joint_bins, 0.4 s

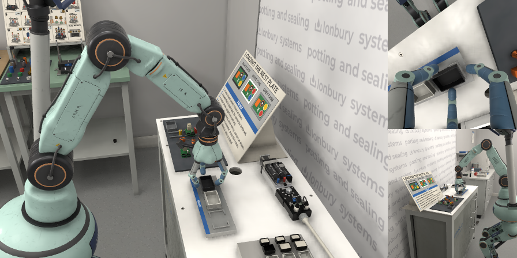R joints -4 15 112 0 45 -26, 413 29 38, -3 1 -100, 86 50 -2, 61, tips 0 -38 147, 33 19 146, -34 19 147. Torso joints 200. Base. Camera 185 -920 845, 17 83 -53, 98 -20 0

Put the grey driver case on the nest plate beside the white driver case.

123 118 123 127 143 133 110 128 128 128 128 128 128 128 128 128 128 128 128 128
